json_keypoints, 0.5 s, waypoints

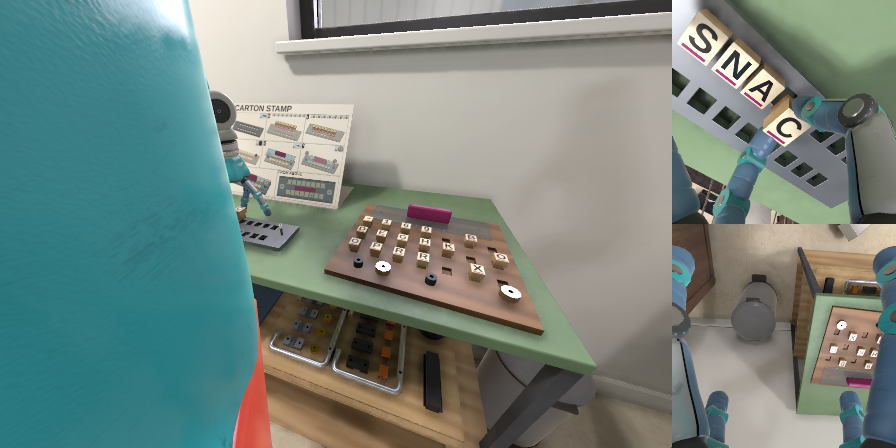R 450 -108 410, 0 0 -100, 0 100 0, 126, tips 0 -73 123, 72 0 123, 0 72 123, -72 0 123. L 162 620 50, 0 0 -100, 76 65 0, 18, tips 0 16 123, 94 0 110, 0 -15 123, -82 0 118. Base. Head 60 30. Camera 122 78 290, 43 75 -50, 87 -50 0
{"right": {"points": [450.4, -107.8, 529.9, 449.8, -180.7, 409.9, 449.8, -34.6, 410.0], "thumb": [0.0, -72.6, 123.2], "index": [72.4, 0.0, 123.3], "middle": [0.0, 72.4, 123.3], "ring": [-72.4, 0.0, 123.3]}, "left": {"points": [161.7, 620.9, 169.8, 176.5, 632.8, 49.8, 147.7, 607.9, 49.8], "thumb": [0.0, 16.4, 122.8], "index": [93.6, 0.0, 110.4], "middle": [0.0, -15.1, 122.8], "ring": [-82.5, 0.0, 117.7]}, "base": [0.0, 0.0, 0.000], "head": [1.046, 0.524]}

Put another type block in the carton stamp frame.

{"right": {"points": [450.6, -107.9, 529.8, 450.0, -180.7, 409.7, 450.0, -34.6, 410.0]}, "left": {"points": [159.0, 619.0, 162.2, 170.3, 627.4, 42.5, 152.4, 612.1, 42.0], "thumb": [0.0, 0.1, 113.6], "index": [94.9, 0.0, 109.1], "middle": [0.0, 8.7, 107.7], "ring": [-82.1, 0.0, 118.1]}, "base": [-0.4, 0.0, 0.000]}
